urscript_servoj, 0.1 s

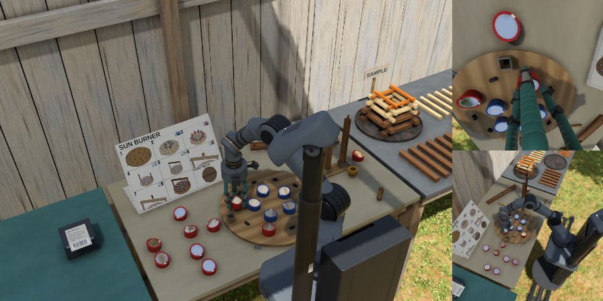R joints 42 -62 43 91 -14 53 -121, 563 33 58, 0 -1 -100, 80 60 -1, 52. Torso joints 750. Base. Camera -670 672 1409, 71 -35 -62, -47 -88 -4
servoj([0.7401, -1.0887, 0.7573, 1.5935, -0.2528, 0.9289, -2.1070])
rq_move(151)
set_torso([0.750])
set_base([0.000, 0.000, 0.0000])

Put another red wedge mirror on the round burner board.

servoj([0.7426, -1.0913, 0.7621, 1.5963, -0.2499, 0.9200, -2.1040])
rq_move(162)
set_base([0.000, 0.000, -0.0001])
